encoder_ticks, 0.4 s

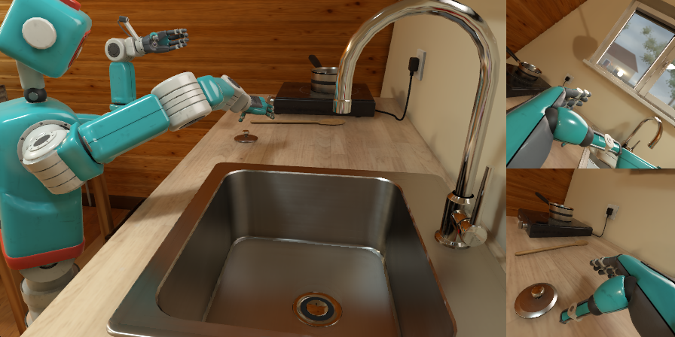R joints 123 20 -120 73 -111 30 -75, 535 -20 260, 35 57 -75, 93 -31 20, 63, tips 10 -7 81, 14 69 82, 3 70 83, -8 70 80, -19 68 68. L joints 71 16 10 109 70 -79 81, 377 103 455, 4 -99 13, -99 -6 -15, 63, tips 10 8 81, 14 -69 82, 3 -70 83, -8 -70 80, -19 -69 68. Torso joints 275. Camera -26 -813 524, 53 75 -39, 82 -58 -1
3449,2277,680,2878,791,2385,1196,63,10,-7,81,14,69,82,3,70,83,-8,70,80,-19,68,68,2857,2233,2162,3286,2850,1152,2967,63,10,8,81,14,-69,82,3,-70,83,-8,-70,80,-19,-69,68,275

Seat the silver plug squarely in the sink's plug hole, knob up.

3375,2119,700,2732,789,2484,1205,36,10,8,82,14,54,83,3,55,83,-8,55,80,-19,54,72,2857,2233,2162,3286,2850,1152,2967,63,10,8,81,14,-69,82,3,-70,83,-8,-70,80,-19,-69,68,275
